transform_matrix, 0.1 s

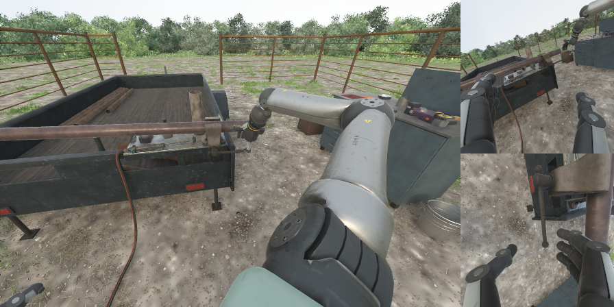R 471 -744 1058, 46 -31 -83, 52 -66 54, 66, tips 0 -44 145, 23 40 146, 0 40 146, -23 40 146. L 509 34 1156, 35 -93 -7, -89 -31 -34, 126, tips 0 76 145, 23 -74 147, 0 -74 147, -23 -74 147. Camera 103 -76 1479, 47 -70 -53, -83 -56 0
right matrix: 0.717 0.524 0.459 0.471 0.682 -0.663 -0.310 -0.744 0.142 0.535 -0.833 1.058; gripper: 0.066; thumb: 0.000 -0.044 0.145; index: 0.023 0.040 0.146; middle: 0.000 0.040 0.146; ring: -0.023 0.040 0.146
left matrix: -0.299 -0.888 0.350 0.509 -0.185 -0.306 -0.934 0.034 0.936 -0.344 -0.073 1.156; gripper: 0.126; thumb: 0.000 0.076 0.145; index: 0.023 -0.074 0.147; middle: 0.000 -0.074 0.147; ring: -0.023 -0.074 0.147

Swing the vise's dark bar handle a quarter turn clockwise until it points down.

right matrix: 0.728 0.503 0.466 0.490 0.683 -0.593 -0.426 -0.760 0.062 0.628 -0.775 1.028; gripper: 0.067; thumb: 0.000 -0.043 0.145; index: 0.023 0.042 0.146; middle: 0.000 0.042 0.146; ring: -0.023 0.042 0.146
left matrix: -0.300 -0.888 0.350 0.509 -0.183 -0.306 -0.934 0.034 0.936 -0.344 -0.071 1.156
